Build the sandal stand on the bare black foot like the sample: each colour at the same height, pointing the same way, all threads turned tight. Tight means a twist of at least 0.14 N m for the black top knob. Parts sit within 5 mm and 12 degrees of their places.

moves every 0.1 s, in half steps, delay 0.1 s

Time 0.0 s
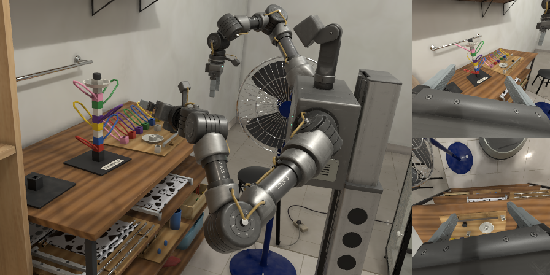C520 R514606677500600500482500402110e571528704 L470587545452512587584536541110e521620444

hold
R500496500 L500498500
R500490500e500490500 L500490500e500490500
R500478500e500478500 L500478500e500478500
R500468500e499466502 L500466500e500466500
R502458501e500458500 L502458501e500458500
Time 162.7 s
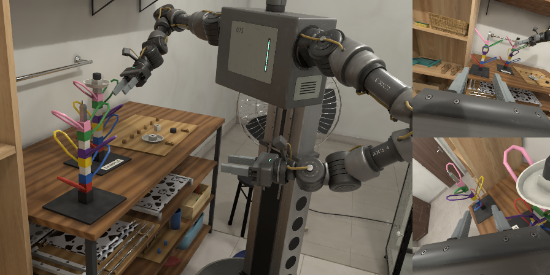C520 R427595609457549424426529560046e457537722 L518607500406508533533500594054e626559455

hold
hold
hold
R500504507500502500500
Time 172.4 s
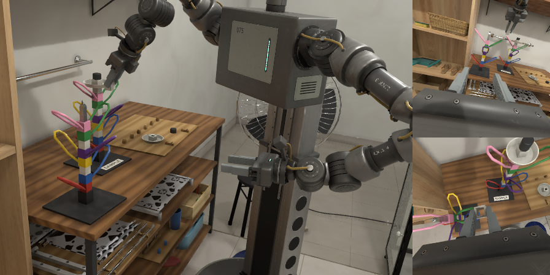C520 R425578574452584526538493592023e449480600 L518607500406507533533500594054e626559455

R450482397495504508500
R458494407495504508500
R467502425494502506500
R479506451
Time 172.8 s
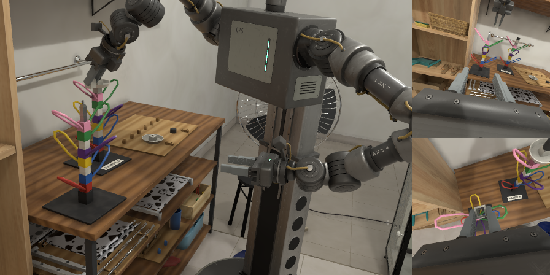C520 R415574554448582526541497591023e456485587 L518607500406508533533500594054e626559455

R489504481
hold
hold
hold
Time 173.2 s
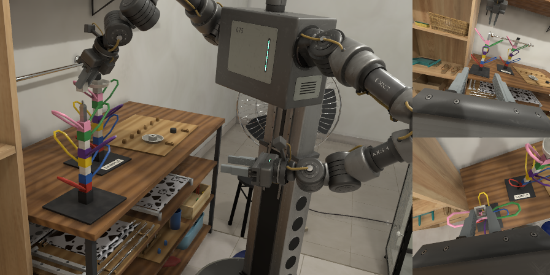C520 R412574547447581524541500591023e457488583 L518607500406508533533500594054e626559455

R502516501500502500500
R504532500
R502540501500502500500
R502538501
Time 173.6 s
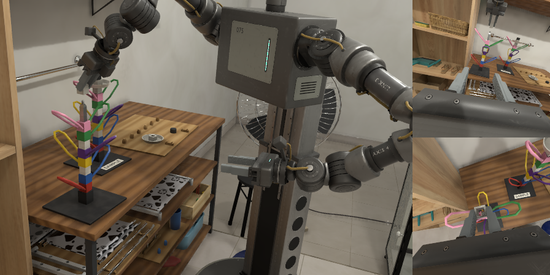C520 R413577547447581525542500591023e456490582 L518607500406508533533500594054e626559455

R499538502
R502540501
R500552500
R500562500e494538484
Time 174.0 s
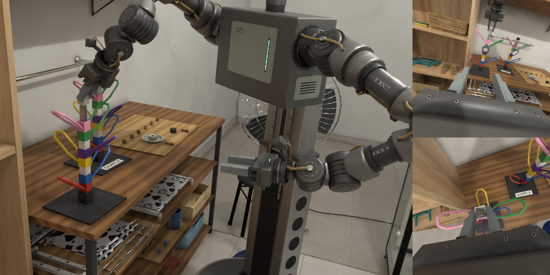C520 R413585547447581525543500591023e454495580 L518607500406508533533500594054e626559455

R500558500
R500544500
R502524501
hold
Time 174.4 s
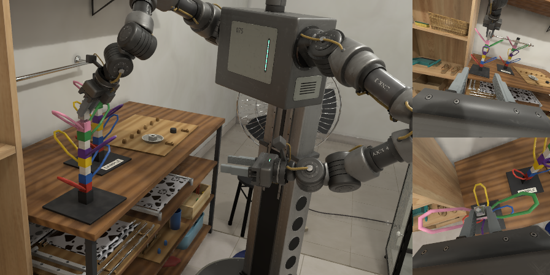C520 R413597547447581525543500590023e453502578 L518607499406508533533500594054e626559455

hold
R500500500
hold
R500500500500500500514
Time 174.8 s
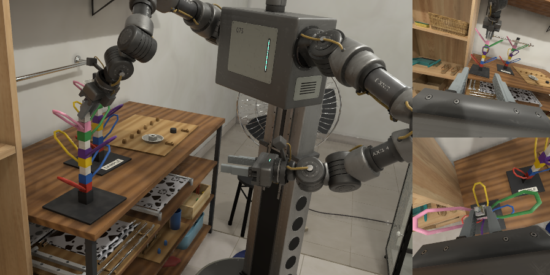C520 R413598547447581525542500591023e453503577 L518607500406508533533500594054e626559455

hold
hold
hold
hold
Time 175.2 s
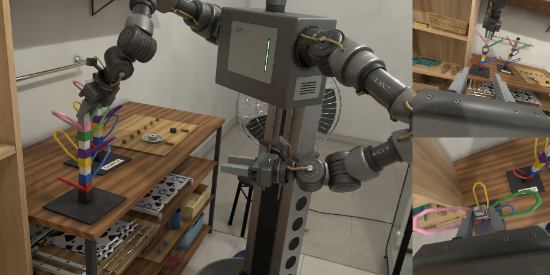C520 R413598547447581525542500591037e453503577 L518607500406508533533500594054e626559455

hold
R508488498500500500507
R524466492
R548468502498498496500
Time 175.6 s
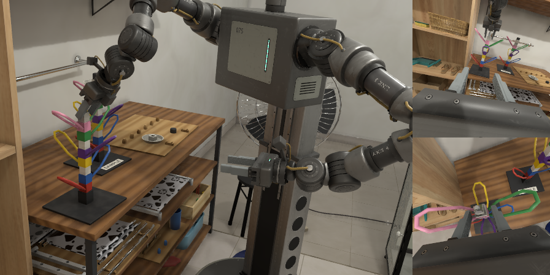C520 R414596547447581525542500591044e453503577 L518607500406508533533500594054e626559455

R571498531494496491500
R578532559491494487500e469478542
R571552574490494486500e460494544
R560562581490494486500e453508544
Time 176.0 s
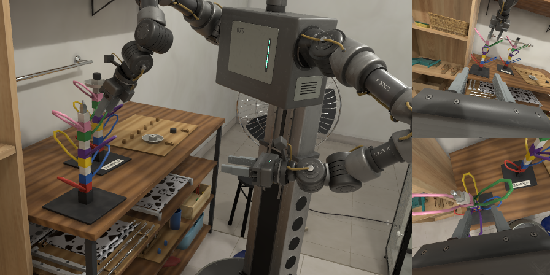C520 R428597554451585519539501592044e452497582 L519607499406507533533500594054e626559455

R552564583490494486500e447522547
R541564588490494486500e445528548
R529562592490494486500e434546562
R519562597491494487500e427560574
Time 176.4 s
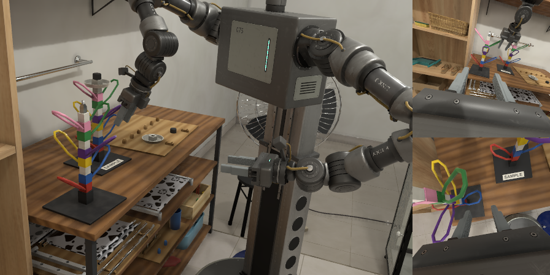C520 R437610571458590510535505593044e442500591 L518607499406508533533500594054e626559455

R509560598490494489500e432564580
R503560599489496491500e436564590
R500556600489496491500e436578611
R499556602491496492500e443582623
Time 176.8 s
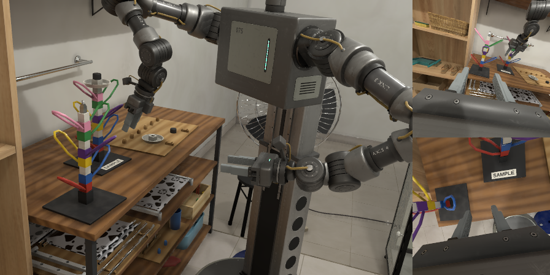C520 R439622591465594502532510594044e428512607 L518607500406508533533500594054e626559455

R498556600492496495500e454580635
R499556602492496497500e466594649
R503554599491498499500e484596666
R506554599491500499500e508592685
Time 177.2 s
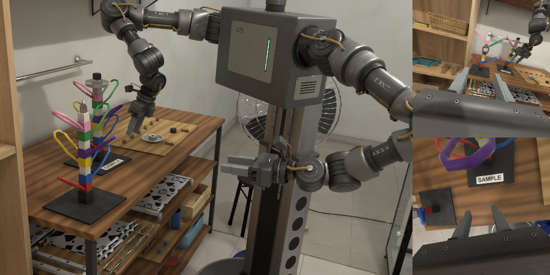C520 R439634612468595496530514594044e418530635 L518607500406508533533500594054e626559455

R509554601492500502500e533592704
R512552605495502504500e558582710
R515548607
R516542605501504506500
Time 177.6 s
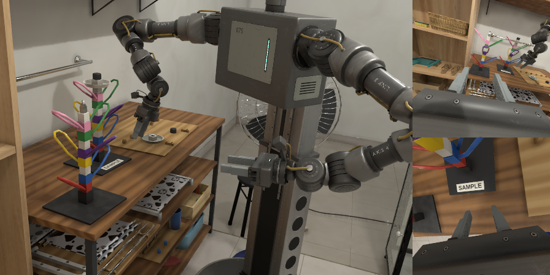C520 R441645632467594492531519593044e423549675 L518607500406508533533500594054e626559455

R518538606503506507500
R521532608507508507500
R522526611509510508500
R523522612512512508500
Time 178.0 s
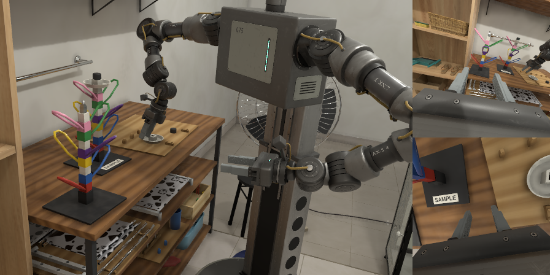C520 R445652655463593498534516592044e442551707 L518607500406508533533500594054e626559455

R524518615516512508500
R527516610518512509500
R528512608521510508500
R526508600519510507500
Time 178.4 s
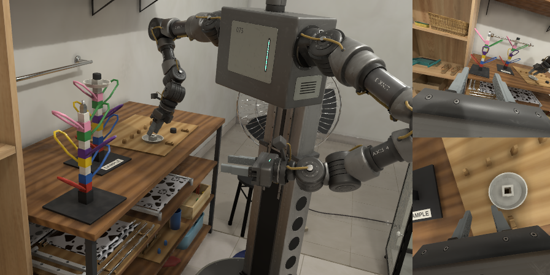C520 R451656678458590512542507590044e453549717 L518607500406508533533500594054e626559455

R520506577516508505500
R513504546510504504500
R504502519505502503500
R500500504
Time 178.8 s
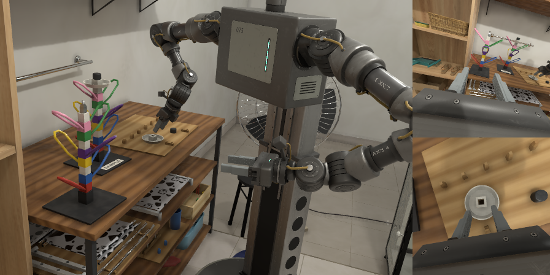C520 R455657692456587523546500589044e455553718 L518607500406508533533500594054e626559455

hold
hold
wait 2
R493514500500506500500
R485528502500514500500
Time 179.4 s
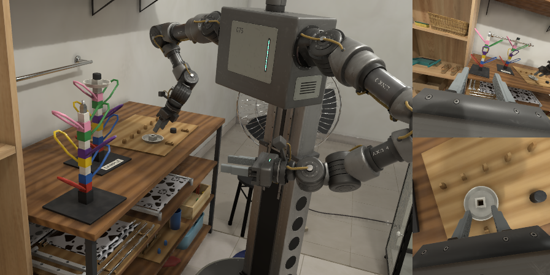C520 R454657692456587523546500589044e454554718 L518607500406508533533500594054e626559455

R476540508500516500500
R475544513500516500500
R481536514
R488526511
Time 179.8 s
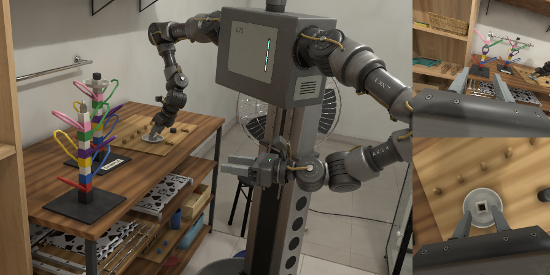C520 R450664694458586527554500584044e452553716 L518607500406508533533500594054e626559455

R497514508499502497500
hold
hold
hold
